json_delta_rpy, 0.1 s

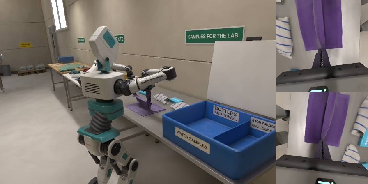R 384 -184 119, 19 8 -98, 93 -34 15, 3. L 499 69 113, 12 -11 -99, -93 34 -15, 5. Base. Camera -962 -1156 687, 75 60 -28, 61 -79 -7

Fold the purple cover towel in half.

{"right": {"position": {"x": -7.4, "y": 3.0, "z": -8.2}, "rotation": {"roll": -0.3, "pitch": 0.4, "yaw": 0.1}, "grip": 0.02}, "left": {"position": {"x": -6.3, "y": 3.0, "z": -7.8}, "rotation": {"roll": 0.6, "pitch": 0.6, "yaw": -0.1}, "grip": 0.03}}
